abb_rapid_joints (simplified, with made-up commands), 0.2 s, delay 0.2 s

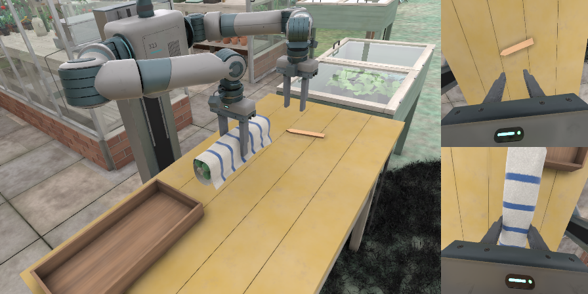R joints 101 36 -100 102 -81 85 -26, 602 -177 133, -2 0 -100, -100 -1 2, 58. L joints 92 29 -83 94 -88 98 -25, 637 129 152, 0 0 -100, 100 1 0, 50. Torso joints 639. Base. Camera 1078 -732 636, -58 60 -56, 76 64 -9
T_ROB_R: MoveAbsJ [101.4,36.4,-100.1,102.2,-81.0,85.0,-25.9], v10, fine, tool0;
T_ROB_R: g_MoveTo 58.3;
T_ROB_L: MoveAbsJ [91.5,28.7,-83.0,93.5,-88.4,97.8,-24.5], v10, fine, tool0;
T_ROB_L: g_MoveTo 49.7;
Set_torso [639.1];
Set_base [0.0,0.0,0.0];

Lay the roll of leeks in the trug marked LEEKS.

T_ROB_R: MoveAbsJ [103.1,47.7,-100.7,104.0,-76.5,90.6,-35.5], v300, fine, tool0;
T_ROB_R: g_MoveTo 52.8;
T_ROB_L: MoveAbsJ [91.5,28.7,-83.0,93.6,-88.4,97.8,-24.5], v10, fine, tool0;
Set_base [-0.1,-0.1,0.0];
